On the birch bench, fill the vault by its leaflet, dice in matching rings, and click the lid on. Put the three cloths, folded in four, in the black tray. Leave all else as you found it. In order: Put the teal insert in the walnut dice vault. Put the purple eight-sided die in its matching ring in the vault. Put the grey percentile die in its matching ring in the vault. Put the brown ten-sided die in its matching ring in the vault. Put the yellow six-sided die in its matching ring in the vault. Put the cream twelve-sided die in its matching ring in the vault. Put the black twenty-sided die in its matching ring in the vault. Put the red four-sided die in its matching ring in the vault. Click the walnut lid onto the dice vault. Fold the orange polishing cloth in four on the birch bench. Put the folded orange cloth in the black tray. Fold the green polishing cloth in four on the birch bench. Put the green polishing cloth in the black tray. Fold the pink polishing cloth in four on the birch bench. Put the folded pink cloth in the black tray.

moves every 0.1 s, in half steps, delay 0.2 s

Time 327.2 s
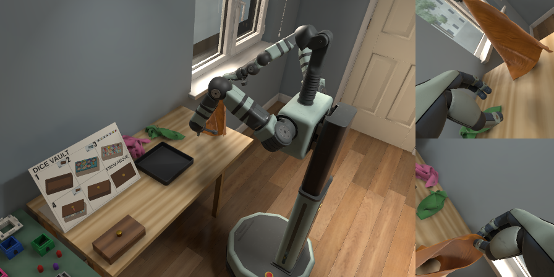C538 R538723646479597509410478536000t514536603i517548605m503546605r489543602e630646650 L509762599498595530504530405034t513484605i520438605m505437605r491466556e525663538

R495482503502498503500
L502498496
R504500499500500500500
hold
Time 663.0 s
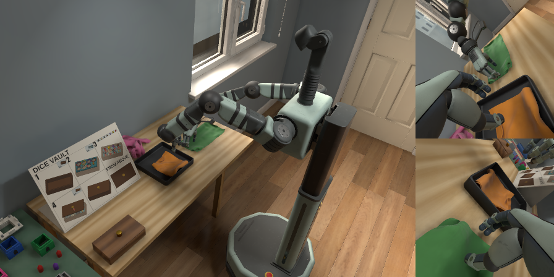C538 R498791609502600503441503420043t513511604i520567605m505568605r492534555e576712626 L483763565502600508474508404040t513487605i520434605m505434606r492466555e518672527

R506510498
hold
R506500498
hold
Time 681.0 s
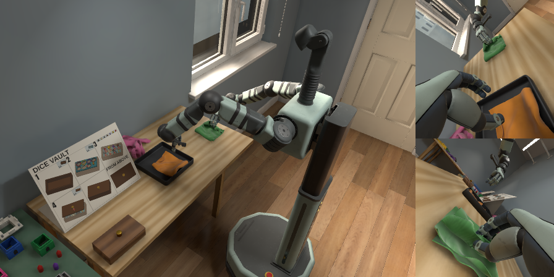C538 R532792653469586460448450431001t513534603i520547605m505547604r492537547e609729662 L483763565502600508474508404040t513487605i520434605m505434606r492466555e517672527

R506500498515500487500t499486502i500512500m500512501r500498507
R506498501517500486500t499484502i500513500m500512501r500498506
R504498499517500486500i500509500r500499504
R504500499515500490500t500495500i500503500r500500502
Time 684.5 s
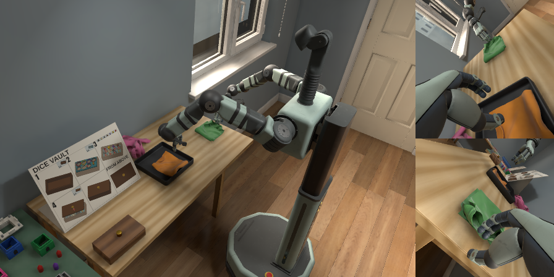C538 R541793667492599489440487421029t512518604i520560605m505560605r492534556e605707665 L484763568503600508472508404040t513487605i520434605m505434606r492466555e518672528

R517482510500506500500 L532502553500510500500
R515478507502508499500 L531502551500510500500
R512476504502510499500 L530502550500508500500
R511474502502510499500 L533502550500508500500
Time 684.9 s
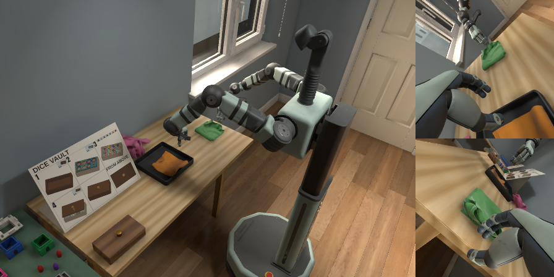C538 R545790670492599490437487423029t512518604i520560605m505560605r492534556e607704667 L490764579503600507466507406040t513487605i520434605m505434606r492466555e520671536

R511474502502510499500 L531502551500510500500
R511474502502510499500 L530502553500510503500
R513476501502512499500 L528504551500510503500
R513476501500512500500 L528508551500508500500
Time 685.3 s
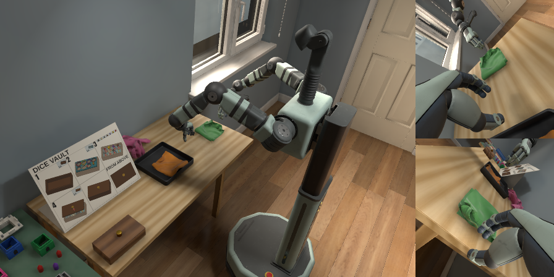C538 R547785672492599491432488428029t512518604i520560605m505560605r492534556e608695667 L496764590503600506460507409040t513487605i520434605m505434606r492466555e522671543

R513476501500510500500 L528512551500508500500
R511476502500510497500 L526516550500510500500
R510476500500510497500 L526514550500510500500
R512480499500510500500 L526514550500510500500
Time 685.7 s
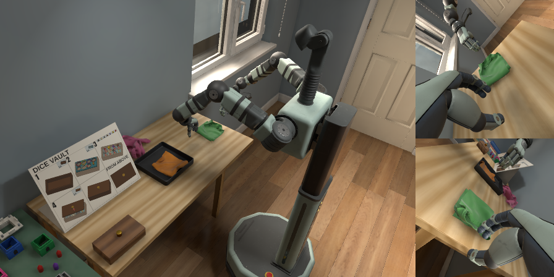C538 R549781673491599493426489434029t512518604i520560605m505560605r492534556e611688668 L502766601503600506454506412040t513487605i520434605m505434606r492466555e525674550

R512482499500510503500 L524514549501508502500
R510482498498510501500 L526514550501508502500
R510482498500510500500 L526514550500510500500
R510484498500510500500 L526516550500510500500
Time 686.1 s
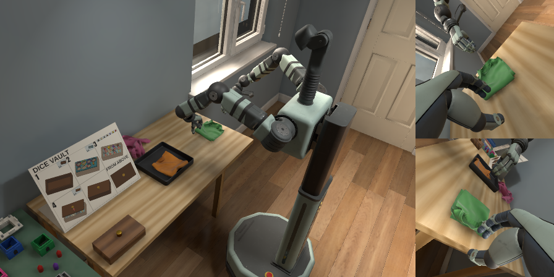C538 R551777673491599493421489440029t512518604i520560605m505560605r492534556e613682667 L507770612503600505448506415040t513487605i520434605m505434606r492466555e526679556

R508486497498510501500 L526516550500508500500
R509484496498510501500 L524516549500508500500
R510484498500510500500 L525516546501508502500
R510484498501510502500 L523524540501508502500
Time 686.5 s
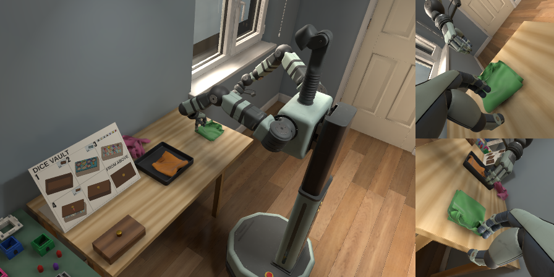C538 R553774674490599493417488446029t512518604i520560605m505560605r492534556e615678667 L512773624504600504442506419040t513487605i520434605m505434606r492466555e528686562

R509484496500512503500 L520534535500506500500
R509484496498512501500 L518544529502506499500
R508484497500510500500e516488501 L516546523
R508488497500506500500 L511538516500504500500
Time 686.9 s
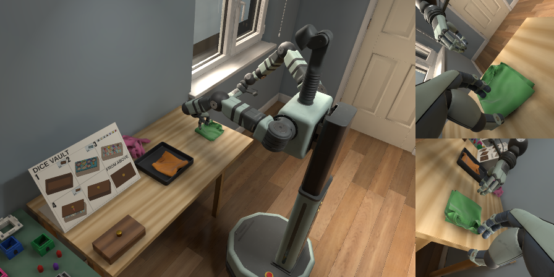C538 R555771674488599494413487453029t512518604i520560605m505560605r492534556e618674667 L517779633504600504437505422040t513487605i520434605m505434606r492466555e530697566

R505490497500504500500 L510526510
R505494497 L507514503
R502496496500502500500
L502498496
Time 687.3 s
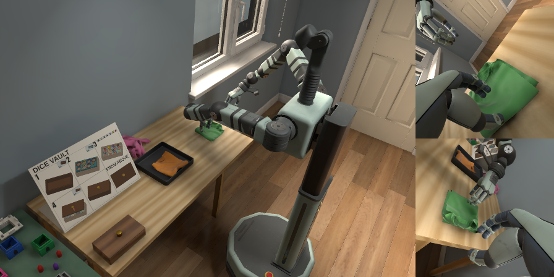C538 R556768674487599494410486458029t512518604i520560605m505560605r492534556e621671667 L519787638504600504435506424040t513487605i520434605m505434606r492466555e531710567

hold
hold
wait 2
L503498493
R499500498 L500498490
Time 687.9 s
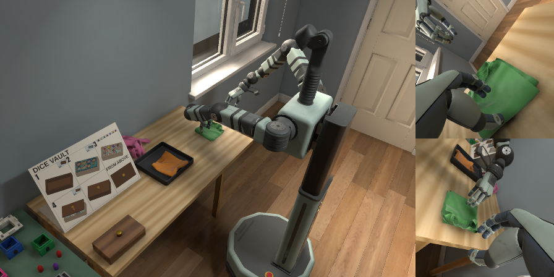C538 R557768674487599494410486459029t512518604i520560605m505560605r492534556e622671667 L519788638504600504435506424040t513487605i520434605m505434606r492466555e531711567

hold
hold
hold
L504502495
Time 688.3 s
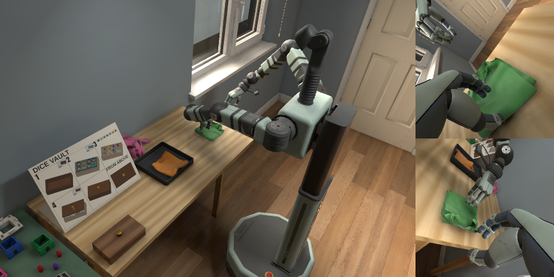C538 R556768674487599494410486459029t512518604i520560605m505560605r492534556e621671667 L519788637504600504435506424040t513487605i520434605m505434606r492466555e531710567

L504510495503500500500
L504518495504502499500
L502522496
L501518494502502499500
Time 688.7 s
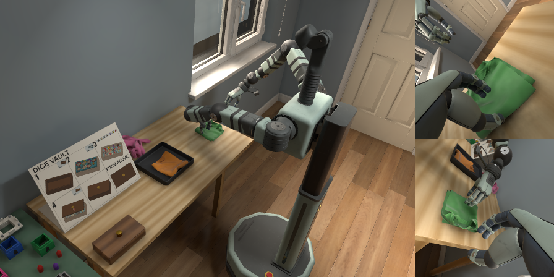C538 R556768674487599494410486459029t512518604i520560605m505560605r492534556e621671667 L519790637504600505435506424040t513487605i520434605m505434606r492466555e531711567

L503512493
hold
L504500495
hold
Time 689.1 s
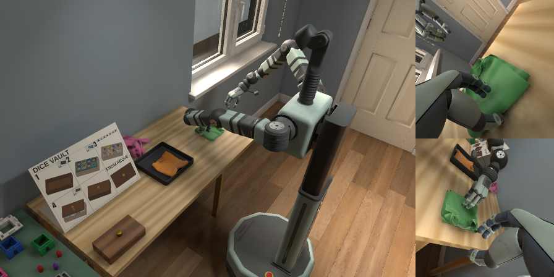C538 R556768674487599494410486459029t512518604i520560605m505560605r492534556e621671667 L519794637505600506434508425040t513487605i520434605m505434606r492466555e531717566

hold
L502500496
L502502496
L504502495
L502502496
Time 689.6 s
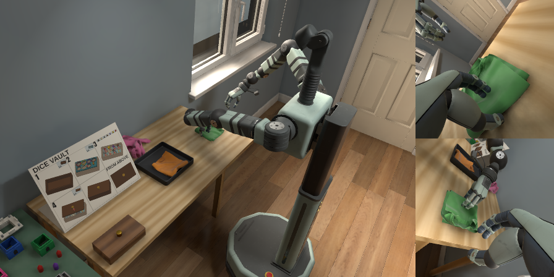C538 R556768674487599494410486459029t512518604i520560605m505560605r492534556e621671667 L519794637505600506434508425040t513487605i520434605m505434606r492466555e531718566

L503502498
L504502495
L504502495
L504504495
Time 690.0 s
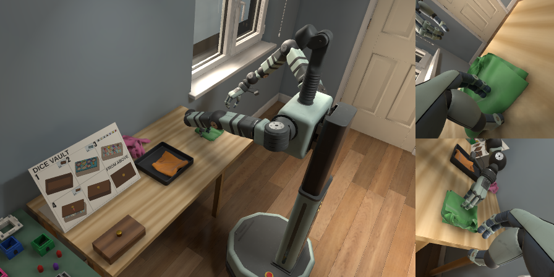C538 R556768674487599494410486459029t512518604i520560605m505560605r492534556e621671667 L519795637505600506434508425040t513487605i520434605m505434606r492466555e532720565

L504504495
L504504495
hold
Lt500501500
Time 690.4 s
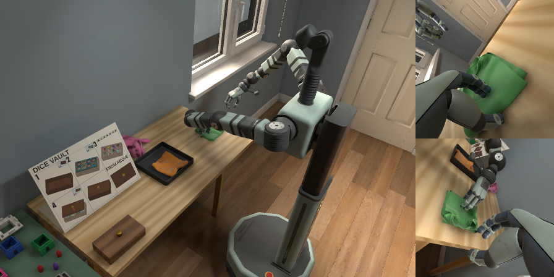C538 R557768674487599494410486459029t512518604i520560605m505560605r492534556e621671667 L519796637505600506434508425040t513487605i520434605m505434606r492466555e532720565

hold
L504504495
hold
Lt500497500i500504500m500504500
L506504498t500493500i500507500m500507500
L509502499t500490500i500510500m500510500
R500498497 L509502499t499488500i500506500m500506500
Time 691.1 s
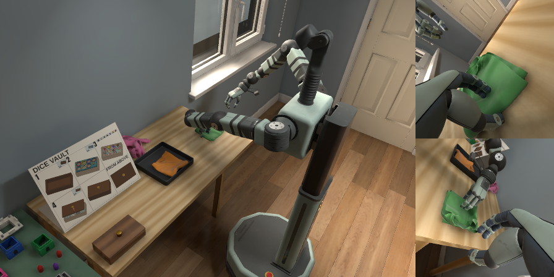C538 R556768674487599494410486459029t512518604i520560605m505560605r492534556e621671667 L519796637504600506434507425038t513487604i520436605m505436606r492466555e532721565

L509502499i500506500m500506500
L509502499t500496500
L509502499t500499500i500502500m500501500
L507502500t500495499i500504499m500503499r500500499
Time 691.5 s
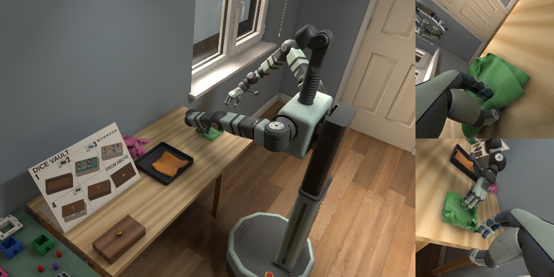C538 R556768674487599494410486459029t512518604i520560605m505560605r492534556e621671667 L520796638505600506434508425021t513478605i520444606m505444606r492466555e533721566

L507502500t501490497i499505498m500505498r500500497
L509502499t501487496i499506498m500506498
L508500497
Lr500500498
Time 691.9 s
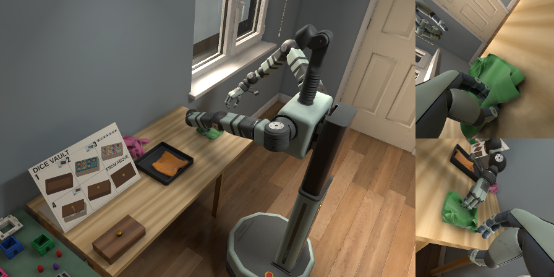C538 R556768674487599494410486459029t512518604i520560605m505560605r492534556e621671667 L520796639505600506434508425012t513473603i519449604m505448604r492466554e533721566

L505500497t500495499r500500498
Lt500495499r500500498
Li500503500r500500498
Lt500497499i500502500r500500498
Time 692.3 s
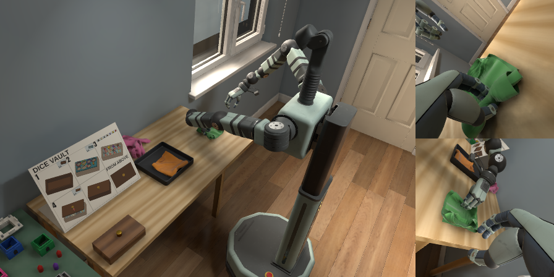C538 R556768674487599494410486459029t512518604i520560605m505560605r492534556e621671667 L521796639505600506434508425007t513470603i519450604m505451604r492466551e533721566

L504498495t501495499i500503500m500502500r500500498
Lt501494498i500504499r500499498
L504498495m499503499
Lt501493498
Lr500499499
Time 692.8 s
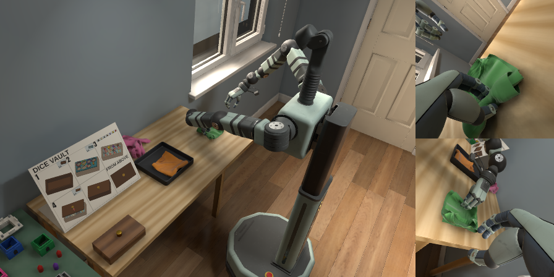C538 R556768674487599494410486459029t512518604i520560605m505560605r492534556e621671667 L521796639505600506434508425006t513469603i520451605m506451604r492466548e533721566

hold
Li499504499
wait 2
L502490496m500503499
L502478496
L504468495498500501500
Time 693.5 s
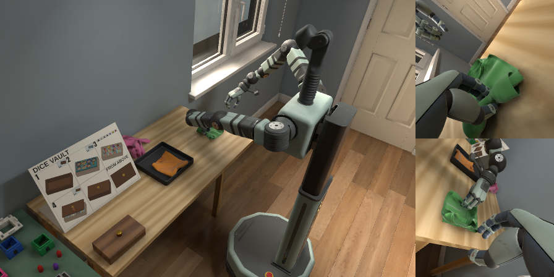C538 R556768674487599494410486459029t512518604i520560605m505560605r492534556e621671667 L521796639505600506434508425005t513469603i519452605m505452604r492464547e533721566

L504460495
L504456495498498501500
L501456494498498501500
L500458493498496501500
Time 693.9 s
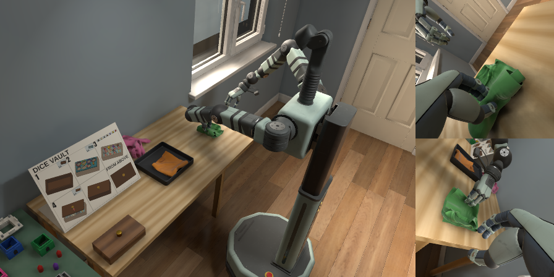C538 R556768674487599494410486459029t512518604i520560605m505560605r492534556e621671667 L521789639504600505434507425002t514467602i519453604m505453603r492464547e532713568

L498458494498496501500
L497458492498494501500t500495499
L497458492500494500500
L497458492500494500500i500503499
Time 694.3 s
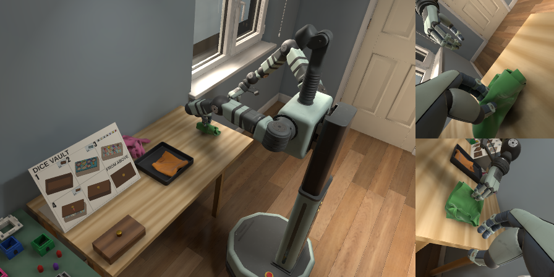C538 R556768674487599494410486459029t512518604i520560605m505560605r492534556e621671667 L520780639503600504436505423002t514467602i519453604m505453603r492464547e532702569

L496458491500494500500t500494498i500504499m500503499
L496458491498492501500
L493460490498492501500
L492460489500490500500
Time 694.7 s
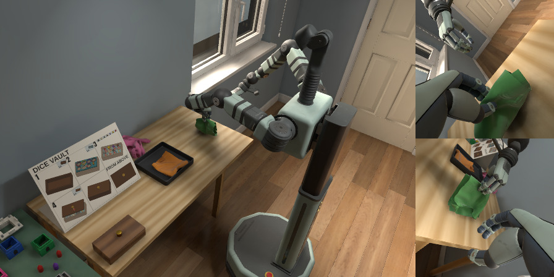C538 R556768674487599494410486459029t512518604i520560605m505560605r492534556e621671667 L519772638503600503440504420001t514467603i520453605m505453604r492464547e532692568

R500498497 L490462485500490500500
L488462486500488500500m500504499
L487462485500488500500
L487462485500488500500
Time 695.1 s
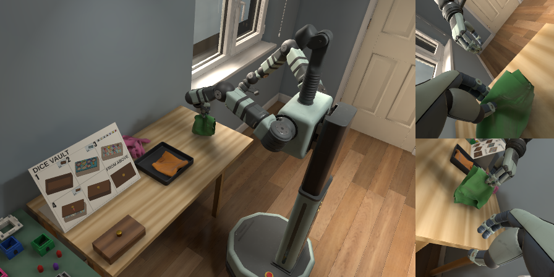C538 R556768674487599494410486459029t512518604i520560605m505560605r492534556e621671667 L517764636502600503446504416001t514467603i520453605m505453604r492464547e533683567

L487464485500488500500t500493498i499505499
L487464485500488500500
L487464485500488500500
L489472488500490500500t500492497i499505498
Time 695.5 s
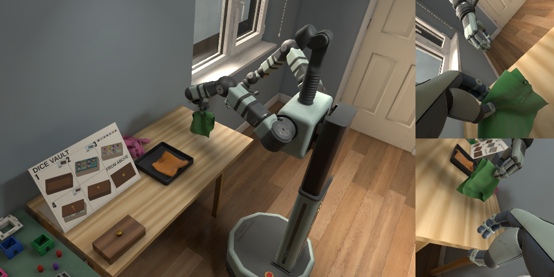C538 R556768674487599494410486459029t512518604i520560605m505560605r492534556e621671667 L514756633502600503454504411001t514467603i520453605m505453604r492464547e534676564

L493480490500492500500m500504499
L497488492
hold
hold
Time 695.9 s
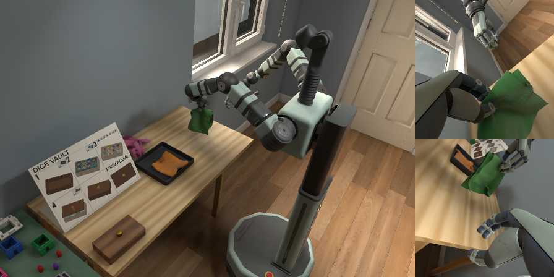C538 R556768674487599494410486459029t512518604i520560605m505560605r492534556e621671667 L512751632502600503460503408001t514467603i520454605m505453605r492464547e535670562

hold
hold
hold
L502500499
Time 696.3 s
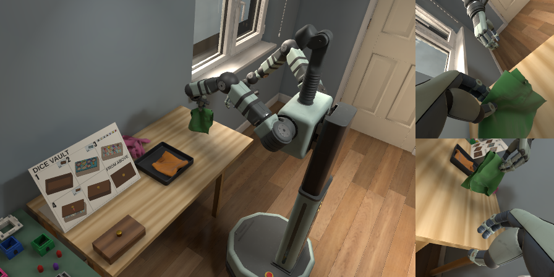C538 R556768674487599494410486459029t512518604i520560605m505560605r492534556e621671667 L511751631502600503460503408001t514468603i520454605m505454605r492464547e535670562

hold
hold
hold
hold
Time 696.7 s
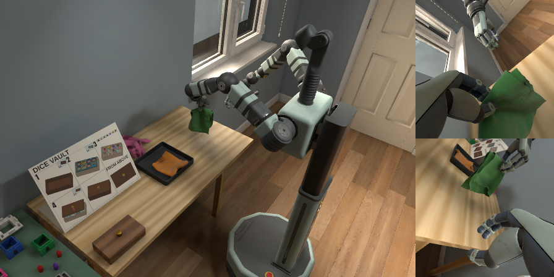C538 R556768674487599494410486459029t512518604i520560605m505560605r492534556e621671667 L512751632502600503460503408001t514468603i520454605m505454605r492464547e535670562

hold
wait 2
L499498496
L493496490503496500500
L483494483503490500500
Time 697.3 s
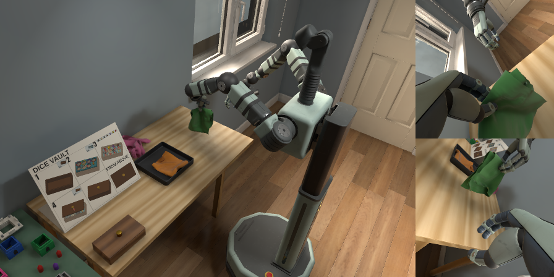C538 R556768674487599494410486459029t512518604i520560605m505560605r492534556e621671667 L512751632502600503460503408001t514468603i520454605m505454605r492464547e535670562

L473490475502484499500
L467488470500480500500
L465488468500480500500
L465490468500480500500
